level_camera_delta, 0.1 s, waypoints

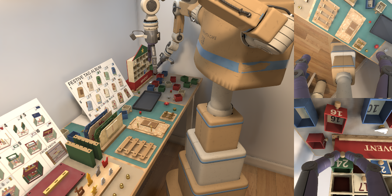R 52 581 1516, -52 81 26, -45 0 -89, 8, tips 0 -13 146, 0 11 146. L 8 298 828, 0 100 0, -14 0 99, 126, tips 0 75 146, 0 -74 147. Base. Camera 679, -2 49 87, 100 5 0

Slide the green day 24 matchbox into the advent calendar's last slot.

R490500505500500500492t500504499i500495498 L500500500500500500500 B500500500
